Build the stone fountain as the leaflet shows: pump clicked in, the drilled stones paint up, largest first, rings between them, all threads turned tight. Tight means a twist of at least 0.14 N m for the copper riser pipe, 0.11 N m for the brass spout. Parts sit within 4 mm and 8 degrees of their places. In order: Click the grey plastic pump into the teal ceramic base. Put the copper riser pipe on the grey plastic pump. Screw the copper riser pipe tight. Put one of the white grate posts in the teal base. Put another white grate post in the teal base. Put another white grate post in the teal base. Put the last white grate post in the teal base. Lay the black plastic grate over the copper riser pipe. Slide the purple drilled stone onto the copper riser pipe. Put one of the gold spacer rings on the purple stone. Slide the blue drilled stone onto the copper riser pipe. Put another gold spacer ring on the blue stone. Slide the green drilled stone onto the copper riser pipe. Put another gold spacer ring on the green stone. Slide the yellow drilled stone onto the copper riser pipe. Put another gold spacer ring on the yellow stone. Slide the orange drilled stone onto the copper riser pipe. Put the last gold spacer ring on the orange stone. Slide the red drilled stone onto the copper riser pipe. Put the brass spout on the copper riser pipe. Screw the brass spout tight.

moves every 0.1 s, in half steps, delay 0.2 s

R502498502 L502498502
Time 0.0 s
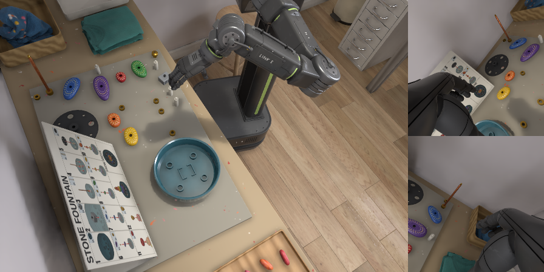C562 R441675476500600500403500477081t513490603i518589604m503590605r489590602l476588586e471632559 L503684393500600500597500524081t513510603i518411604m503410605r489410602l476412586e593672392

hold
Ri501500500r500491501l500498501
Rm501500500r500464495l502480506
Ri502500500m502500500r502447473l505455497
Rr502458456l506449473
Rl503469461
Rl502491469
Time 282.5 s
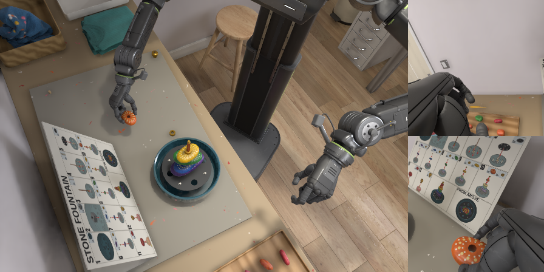C562 R457734390536587466432500427025t513514604i512564605m506538553r492535548l482534543e477680492 L563670305450585486530533590020t513484591i514438591m505463562r491466556l482467550e661631362

R602382424500454500500
R602384420500454498500
R603386416500454498500
R604390412498452498500
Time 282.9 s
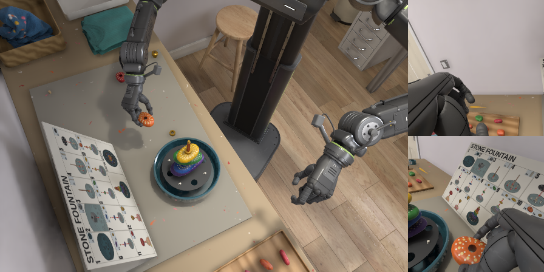C562 R473716378543587476451500413025t512514604i512564605m506538553r492535547l482535543e473678484 L563670305450585485530533590020t513484591i514438591m505463562r491466556l482467550e661631362

R604400412498454500500
R601410415498456500500
R594426421500460500500
R587442428500466500500
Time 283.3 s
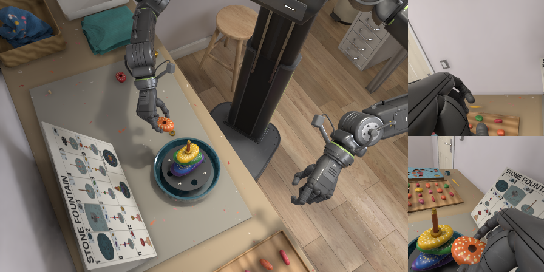C562 R489701364548587487474500403025t513514604i512564605m506538553r492535547l482535543e471676466 L563670305450586486530533590020t513484591i514438591m505463562r491466556l482467550e661631362

R571466441500472500500
R555488457498480500500
R532500476498488500500
R516502490498494500500
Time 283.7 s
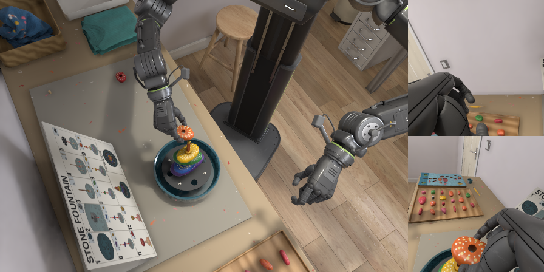C562 R502694353550587496492501400025t513514604i512564605m506538553r492535547l482535543e474674451 L563670305450585486530533590020t513484591i514438591m505463562r491466556l482467550e661631362

hold
hold
hold
hold
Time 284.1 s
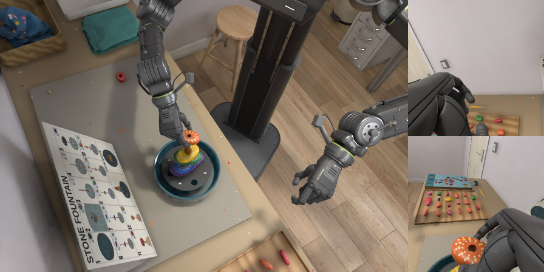C562 R504695352550587497493500400025t512514604i512564605m506538553r492535547l482535543e475674449 L563670305450585486530533590020t513484591i514438591m505463562r491466556l482467550e661631362

R500504502
R500510502
R500518502
R498524502
R498530502
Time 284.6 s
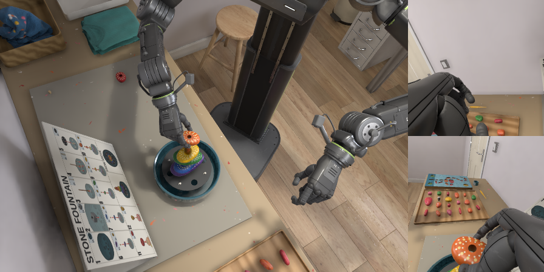C562 R504696352550587497493500400025t512514604i512564605m506538553r492535547l482535543e475674450 L563670305450585486530533590020t513484591i514438591m505463562r491466556l482467550e661631362

R499536504
R499550504
R499562504
R499562504
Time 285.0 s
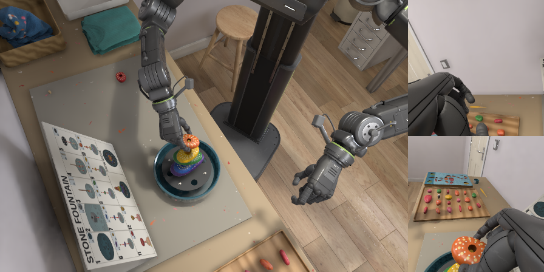C562 R503703351550587497494500400025t512514604i512564605m506538553r492535547l482535543e477676450 L563670305450585486530533590020t513484591i514438591m505463562r491466556l482467550e661631362

R499554504500498500500t502514498i502486497
R499534504500500500500t501505500i501495500
Rt500499500i500501500
Rt500499500
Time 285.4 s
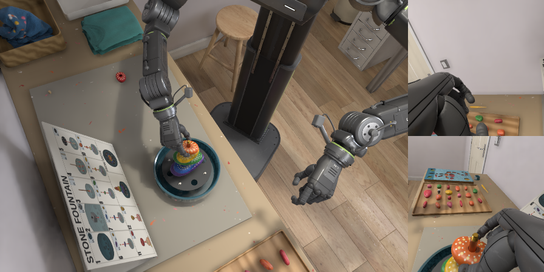C562 R503711352550587497494500400025t513513604i513564605m506538553r492535547l482535543e479678451 L563670305450585486530533590020t513484591i514438591m505463562r491466556l482467550e661631362

R500500502t500499500i500502500
Rt500498500i500502500
Rt500495500i500506500m500500501r500500501l500499501
Rt500494500i500507500m500499505r500498503
Ri500505500m500498506r500499505l501498504
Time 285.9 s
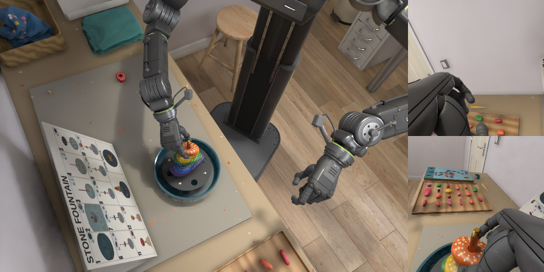C562 R503712351550587497494500400031t513510605i513568606m506538553r492535547l482535543e479678451 L563670305450585486530533590020t513484591i514438591m505463562r491466556l482467550e661631362

Rm500499506r500499503
Rm500500505r500500502
R499498504r500500502l500500504
R499498506l500500503
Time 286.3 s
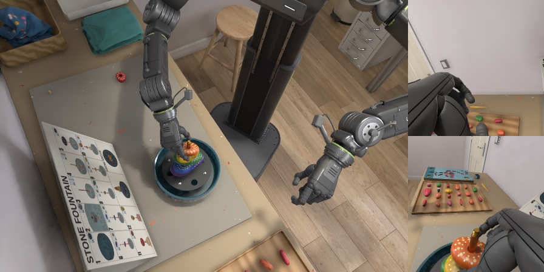C562 R503712351550587497494500400037t513505605i513573606m506536560r492534552l482533547e479678451 L563670305450585486530533590020t513484591i514438591m505463562r491466556l482467550e661631362

Rr500500502
Rr500500502l500500501
hold
hold
